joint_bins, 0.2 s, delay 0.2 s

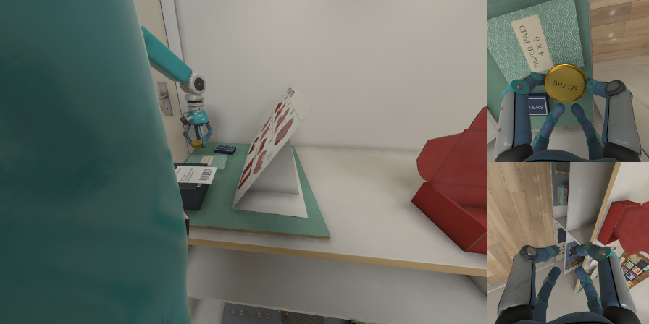R joints 19 69 -25 138 50 -71 54, 402 -281 996, 54 24 -80, 82 5 57, 38, tips 0 -26 123, 26 0 123, 0 26 123, -26 0 123. L joints 19 96 -58 73 111 -54 -23, 280 710 873, -1 0 -100, -100 0 1, 40, tips 0 38 123, 45 0 123, 0 -16 117, -16 0 117. Torso joints 514. Base. Head 60 30. Camera 120 78 1133, 43 75 -50, 87 -50 0

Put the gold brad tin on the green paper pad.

129 127 127 128 128 127 128 77 128 128 128 128 128 128 128 128 128 128 128 128 124 123 125 133 121 137 136 51 128 128 128 128 128 128 128 128 128 128 128 128 128 128 128 128 128 128
